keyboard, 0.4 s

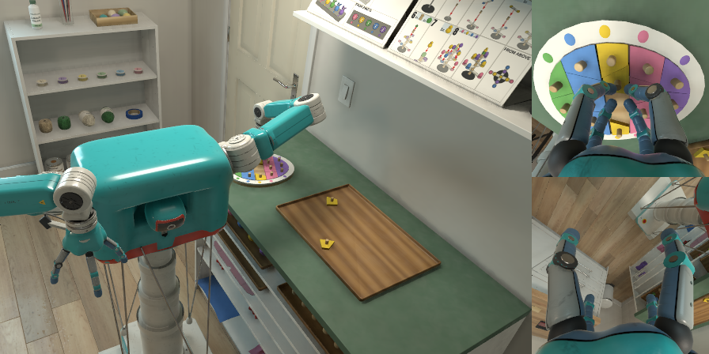R -315 771 716, 0 100 0, 87 0 49, 126, tips 0 -73 123, 72 0 123, 0 72 123, -72 0 123. L 67 1041 1662, -1 100 2, 65 -1 76, 19, tips 0 16 123, 16 0 123, 0 -16 123, -16 0 123. Base. Camera 1094, 5 57 82, 100 -9 0

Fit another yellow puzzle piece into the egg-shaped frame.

L> d47 r24 s71 q9
